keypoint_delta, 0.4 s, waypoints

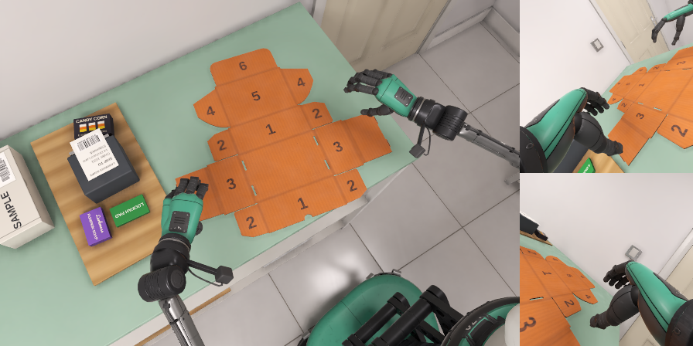R 260 855 519, -59 71 38, -60 -70 38, 69, tips 15 -2 125, 21 82 126, 4 82 125, -13 82 122, -28 84 109. L -109 827 235, 8 90 43, -10 44 -89, 69, tips 15 2 124, 21 -82 126, 4 -82 125, -12 -83 121, -26 -83 111. Base. Camera 962, 2 94 35, 100 -2 0

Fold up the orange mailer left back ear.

R488522514487483521518504512t500514500i500496500m500497500r500498500l500498500 L478524515493486547489485508t500483500i500506499m500504499r500503500l499499498 B500500500
